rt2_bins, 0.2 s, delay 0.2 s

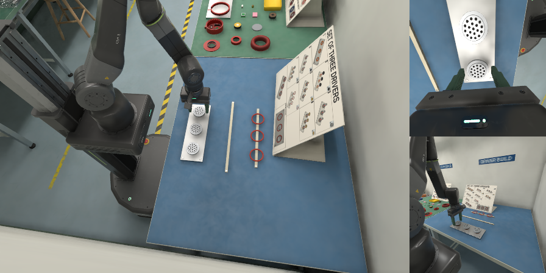R 377 94 43, 0 0 -100, -100 0 0, 62. Base. Camera 551 -449 840, -14 46 -88, 99 13 -9

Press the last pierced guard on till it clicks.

0 128 128 129 128 128 128 110 128 128 128
